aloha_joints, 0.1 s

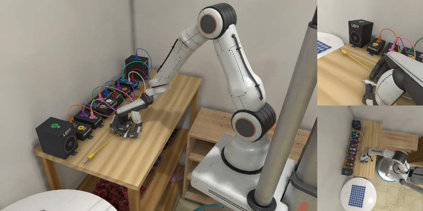R joints 6 26 122 -87 -44 97, 566 127 838, -17 39 -91, 90 43 1, 6, tips 25 47 154, 25 87 156, 9 62 105, -14 57 94, -30 55 84. Torso joints 503. Base. Camera -112 773 1620, 50 -67 -55, -80 -60 1
[0.109, 0.459, 2.130, -1.510, -0.773, 1.689, 0.04, 0.025, 0.047, 0.154, 0.025, 0.087, 0.156, 0.009, 0.062, 0.105, -0.014, 0.057, 0.094, -0.030, 0.055, 0.084, 0.503, 0.000, 0.000, 0.000]

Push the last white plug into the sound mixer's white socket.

[0.111, 0.460, 2.131, -1.506, -0.775, 1.685, 0.00, 0.024, 0.051, 0.154, 0.025, 0.082, 0.156, 0.009, 0.061, 0.105, -0.014, 0.057, 0.094, -0.030, 0.055, 0.084, 0.503, 0.000, 0.000, 0.000]
